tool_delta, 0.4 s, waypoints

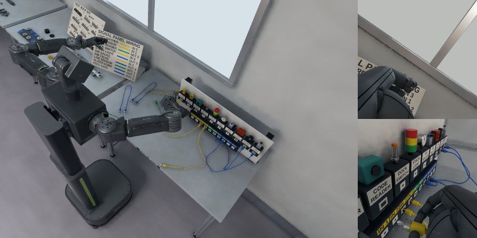R 202 1217 982, 29 82 49, 83 3 -55, 3, tips 14 26 90, 16 47 92, 5 38 53, -8 35 47, -18 35 43. L -380 1004 1340, 96 26 -12, -12 0 -99, 81, tips 13 10 103, 18 -89 104, 3 -90 105, -11 -90 102, -24 -88 86. Base. Camera 1390, 10 79 60, 99 -13 0

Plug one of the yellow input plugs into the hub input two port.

R444560579492500515497t502510495i502490494m500500500r500499501l500500500 L500500500500500500500t500500500 B500500500
